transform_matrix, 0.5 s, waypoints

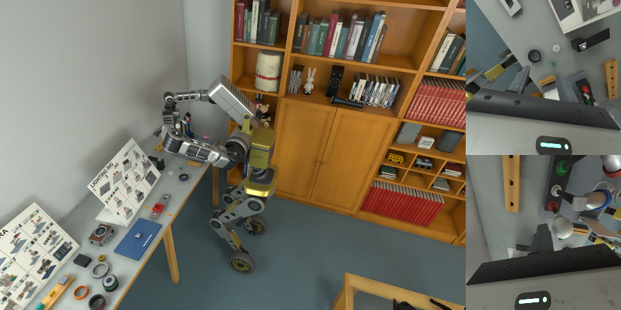R 576 -112 214, -1 0 -100, -91 -41 0, 0. L 440 130 243, 0 0 -100, 76 -65 0, 53. Base. Camera -303 1242 1227, 25 -74 -62, -94 -34 3
right matrix: 0.414 -0.910 -0.005 0.576 -0.910 -0.414 0.000 -0.112 -0.002 0.005 -1.000 0.214; gripper: 0.000
left matrix: 0.648 0.761 0.001 0.440 0.761 -0.648 -0.003 0.130 -0.001 0.003 -1.000 0.243; gripper: 0.053
base: 0.000 0.000 0.000

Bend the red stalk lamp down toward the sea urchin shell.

right matrix: 0.415 -0.910 -0.001 0.527 -0.910 -0.415 -0.001 -0.134 0.000 0.001 -1.000 0.218; gripper: 0.001
left matrix: 0.648 0.762 0.001 0.440 0.762 -0.648 -0.003 0.130 -0.001 0.003 -1.000 0.243
